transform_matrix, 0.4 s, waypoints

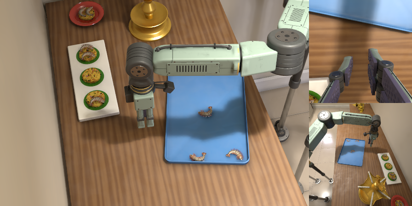R 727 325 899, 1 0 -100, -9 100 0, 24. Base. Camera 695 1163 2106, 0 -59 -81, -100 5 -4
matrix: -0.996 -0.089 0.005 0.727 -0.089 0.996 0.003 0.325 -0.005 0.002 -1.000 0.899; gripper: 0.024
base: 0.000 0.000 0.000

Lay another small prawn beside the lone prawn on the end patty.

matrix: -0.999 0.043 0.003 0.591 0.043 0.999 0.003 0.422 -0.003 0.003 -1.000 0.880; gripper: 0.023
